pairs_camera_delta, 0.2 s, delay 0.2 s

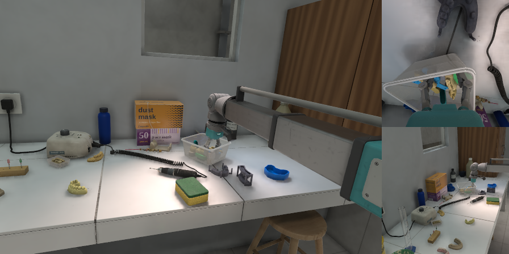R 80 96 895, -12 93 34, -81 11 -57, 42. Camera 377, 6 -96 -27

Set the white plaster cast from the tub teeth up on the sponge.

position x=+0 y=+5 z=+1 rotation rx=+0.0 ry=+0.0 rz=+0.1 grip=-1
